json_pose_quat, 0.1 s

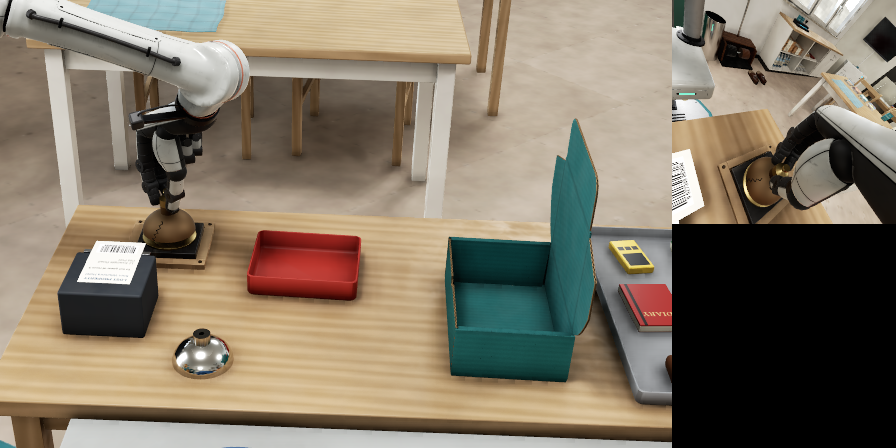R 513 180 97, -1 1 -100, -61 79 1, 15, tips 21 46 176, 34 82 178, 9 84 178, -15 61 80, -31 60 72. Base. Camera 865 -1222 887, -5 86 -51, 100 7 3
{"arm": {"position": [0.513, 0.180, 0.097], "rotation": [0.004, 0.322, -0.947, -0.004], "gripper": 0.015, "thumb": [0.021, 0.046, 0.176], "index": [0.034, 0.082, 0.178], "middle": [0.009, 0.084, 0.178], "ring": [-0.015, 0.061, 0.080], "little": [-0.031, 0.060, 0.072]}, "base": [0.000, 0.000, 0.000]}

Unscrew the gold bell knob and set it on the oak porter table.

{"arm": {"position": [0.513, 0.181, 0.097], "rotation": [0.004, 0.314, -0.949, -0.004], "gripper": 0.002, "thumb": [0.022, 0.046, 0.176], "index": [0.034, 0.082, 0.179], "middle": [0.010, 0.084, 0.178], "ring": [-0.014, 0.061, 0.079], "little": [-0.030, 0.059, 0.073]}}
